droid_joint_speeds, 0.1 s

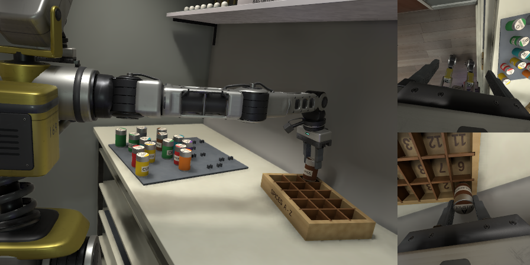R joints 72 95 -75 39 -92 79 -158, 195 -812 110, 3 -20 -98, 98 21 -1, 42. L joints 117 20 -91 93 -64 97 -106, 402 37 272, 0 0 -100, 0 -100 0, 110. Torso joints 394. Base. Camera -685 -275 444, 95 -16 -27, -14 -99 10

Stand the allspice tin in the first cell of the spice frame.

[-0.15, -0.05, -0.31, -0.03, 0.36, -0.29, 0.01, 0.67, 0.00, 0.01, 0.00, 0.01, 0.00, 0.00, 0.00, 0.00, 0.000, 0.000, 0.000, 0.00]
